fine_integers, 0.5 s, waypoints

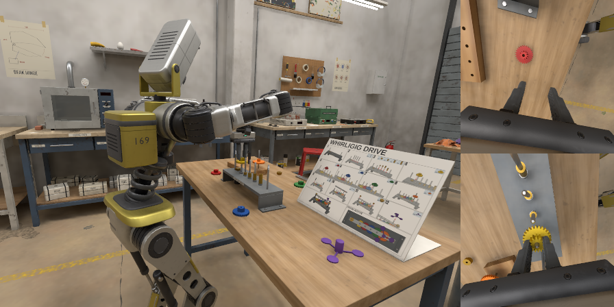R 439 -25 148, 0 0 -100, -95 31 0, 21. L 439 258 163, 0 0 -100, -95 32 0, 43. Base. Camera -360 -775 407, 68 70 -22, 72 -69 2
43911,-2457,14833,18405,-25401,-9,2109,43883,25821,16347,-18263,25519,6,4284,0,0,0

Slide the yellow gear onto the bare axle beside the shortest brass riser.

43895,-2493,10205,18419,-25398,-4,1110,43887,25822,16343,-18264,25520,8,4284,-1,-2,-4
